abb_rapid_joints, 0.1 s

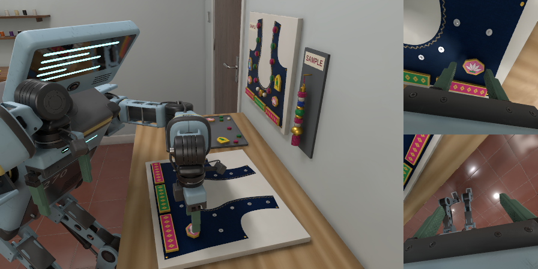R joints 151 51 -76 125 -55 107 -99, 357 -214 219, 0 0 -100, 0 -100 0, 110. L joints 128 0 -83 66 -91 98 -78, 573 -40 63, 1 0 -100, 59 -81 0, 56. Torso joints 275. Base. Camera 811 -576 590, -33 84 -43, 93 36 -1
T_ROB_R: MoveAbsJ [151.2,51.4,-75.6,125.0,-55.2,107.4,-98.8], vmax, fine, tool0;
T_ROB_R: g_MoveTo 110.0;
T_ROB_L: MoveAbsJ [127.8,0.5,-82.7,65.9,-91.0,97.8,-78.1], vmax, fine, tool0;
T_ROB_L: g_MoveTo 56.3;
Set_torso [275.2];
Set_base [0.0,0.0,0.0];

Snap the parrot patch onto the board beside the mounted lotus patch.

T_ROB_L: MoveAbsJ [128.3,7.4,-81.4,73.7,-89.5,99.4,-69.5], vmax, fine, tool0;
Set_base [-0.1,0.0,0.0];
